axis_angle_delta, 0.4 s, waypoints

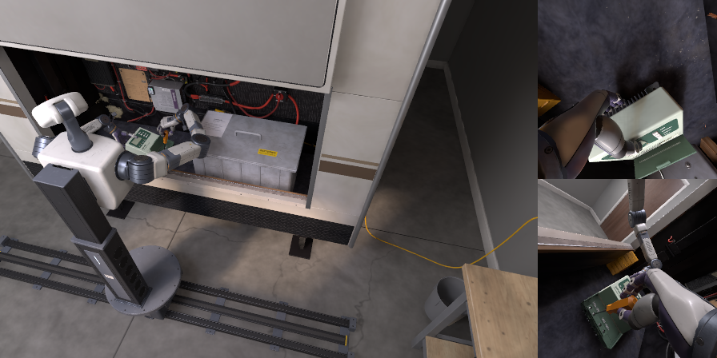R 587 -13 236, 4 33 -94, -46 84 27, 17, tips 16 30 124, 24 60 125, 5 63 125, -10 43 56, -22 42 51. L 613 237 99, 13 -95 -29, -2 -29 96, 66, tips 15 -7 124, 21 -88 126, 4 -88 125, -12 -88 122, -27 -96 106. Base. Camera -727 -955 1536, 65 16 -74, 26 -97 2

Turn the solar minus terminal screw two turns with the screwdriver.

right position: -0.1 0.2 0.2; rotation: 0.00 -0.30 0.95 51.1; gripper: 0.2; thumb: 0.1 2.4 -0.9; index: -0.2 -1.0 -0.3; middle: 0.0 -1.5 -0.7; ring: 0.0 0.0 0.0; little: 0.0 0.0 0.0
left position: 0.0 0.0 0.1; rotation: -0.81 0.14 0.57 0.2; gripper: 5.1; thumb: -0.1 -4.0 -0.9; index: 0.0 2.5 -0.2; middle: 0.1 1.4 -0.2; ring: 0.0 0.5 0.0; little: 0.0 0.2 0.1
base: 0.0 0.0 0.0
